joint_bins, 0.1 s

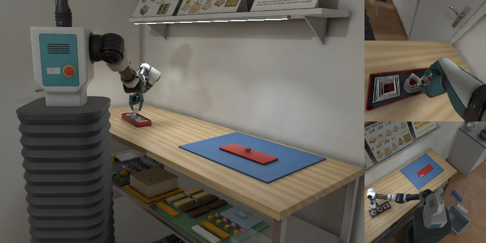R joints 52 11 52 43 -107 -74, 559 -233 76, -17 -2 -99, 16 99 -4, 12, tips 16 28 125, 15 65 125, 7 44 66, -10 42 59, -21 41 53. Torso joints 403. Base. Camera -1418 -403 500, 97 -5 -25, -5 -100 1

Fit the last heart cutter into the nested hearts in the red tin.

115 125 152 119 125 130 0 128 128 128 128 128 128 128 128 128 128 128 128 128 128 128 128 128 128 128
